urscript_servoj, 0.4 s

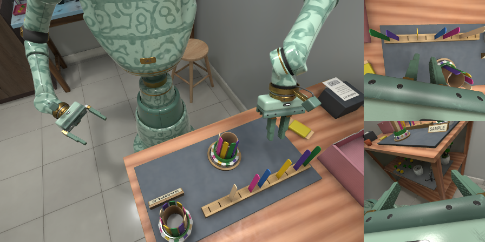R joints -22 41 -7 98 -70 50 -115, 324 -241 847, 50 80 -33, 83 -55 -6, 110. L joints 94 64 -109 103 -132 64 34, 523 354 989, 41 0 -91, 2 -100 1, 22. Torso joints 402. Base. Camera 803 70 1495, -59 4 -81, 12 99 -4
servoj([-0.3789, 0.7150, -0.1300, 1.7119, -1.2267, 0.8688, -1.9992]) # right
rq_move(0) # right
servoj([1.6414, 1.1089, -1.8993, 1.8042, -2.2963, 1.1100, 0.5919]) # left
rq_move(203) # left
set_torso([0.402])
set_base([0.000, 0.000, 0.0000])

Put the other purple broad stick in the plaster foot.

servoj([1.5858, 1.1191, -1.8550, 1.5578, -2.2061, 1.0383, 0.5257]) # left
